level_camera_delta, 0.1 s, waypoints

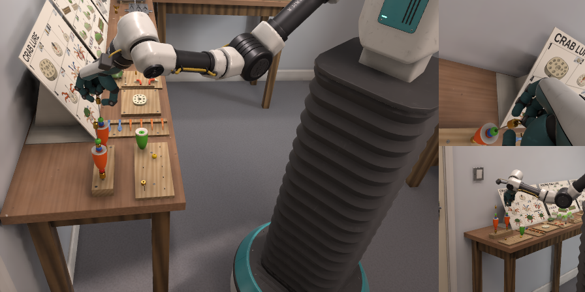R -245 508 763, 0 100 -1, -95 0 30, 10, tips 17 29 106, 18 65 108, 7 44 74, -10 41 65, -21 39 59. Base. Camera 691, 6 62 78, 100 -10 0

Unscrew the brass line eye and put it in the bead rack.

R502500499501583500501t500500500i500501500m500500499r500501499l500500499 B500500500
